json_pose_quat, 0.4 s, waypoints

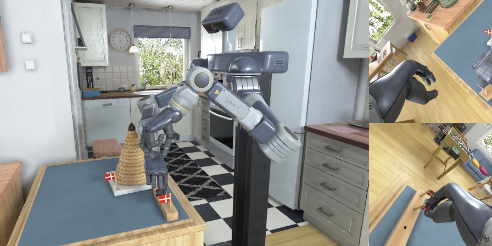R 414 230 96, 0 0 -100, 0 100 0, 0, tips 15 39 125, 24 53 126, 6 54 126, -10 41 66, -21 39 59. L 457 383 292, 0 0 -100, -98 21 0, 17, tips 15 -31 125, 24 -63 125, 6 -63 126, -10 -40 66, -21 -39 59. Base. Camera 634 1098 547, -33 -92 -22, -94 34 -1
{"right": {"position": [0.414, 0.230, 0.096], "rotation": [0.001, 0.002, 1.000, -0.001], "gripper": 0.000, "thumb": [0.015, 0.039, 0.125], "index": [0.024, 0.053, 0.126], "middle": [0.006, 0.054, 0.126], "ring": [-0.010, 0.041, 0.066], "little": [-0.021, 0.039, 0.059]}, "left": {"position": [0.457, 0.383, 0.292], "rotation": [0.001, 0.628, -0.778, 0.002], "gripper": 0.017, "thumb": [0.015, -0.031, 0.125], "index": [0.024, -0.063, 0.125], "middle": [0.006, -0.063, 0.126], "ring": [-0.010, -0.040, 0.066], "little": [-0.021, -0.039, 0.059]}, "base": [0.000, 0.000, 0.000]}

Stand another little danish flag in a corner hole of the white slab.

{"right": {"position": [0.418, 0.227, 0.131], "rotation": [0.001, 0.001, 1.000, -0.001], "thumb": [0.017, 0.060, 0.116], "index": [0.021, 0.042, 0.122], "middle": [0.006, 0.045, 0.120], "ring": [-0.010, 0.041, 0.063], "little": [-0.021, 0.039, 0.056]}, "left": {"index": [0.024, -0.062, 0.125], "middle": [0.007, -0.062, 0.125]}}
